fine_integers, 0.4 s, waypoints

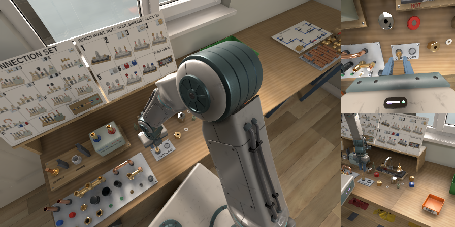R 129 426 97, -1 1 -100, 96 -27 -1, 26. Base. Head 41 58. Camera -25 196 797, 40 35 -85, 66 -75 0
12934,42580,9683,-24927,-18949,53,2600,0,0,0,7181,10116

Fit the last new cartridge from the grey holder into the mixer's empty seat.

12833,41935,9582,-24950,-18970,100,2600,-7,1,4,7164,10114
